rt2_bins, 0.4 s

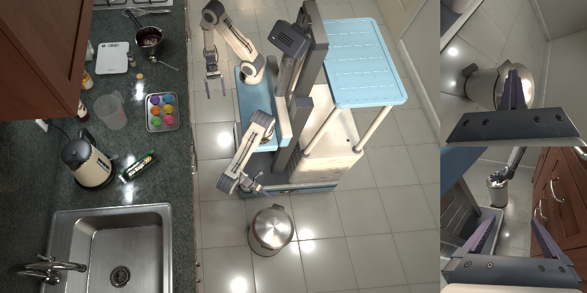R 477 -136 740, -9 82 -57, 99 11 -1, 80. L 202 407 450, -72 38 -58, -33 54 77, 0. Camera 540 938 2225, -3 -45 -89, -100 8 0

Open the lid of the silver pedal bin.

0 128 128 98 128 128 128 0 128 128 98 128 128 128 254
